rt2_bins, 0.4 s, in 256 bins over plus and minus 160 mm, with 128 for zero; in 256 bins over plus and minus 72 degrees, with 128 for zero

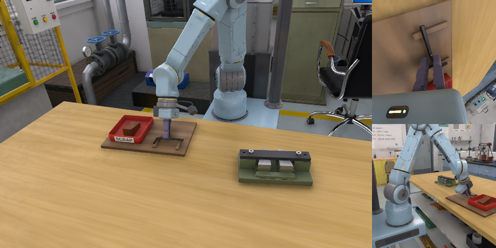R 477 -123 35, 48 7 -88, 87 10 48, 11. Camera 1150 225 549, -78 -32 -53, -34 94 -7

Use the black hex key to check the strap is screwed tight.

0 121 129 166 125 129 127 78
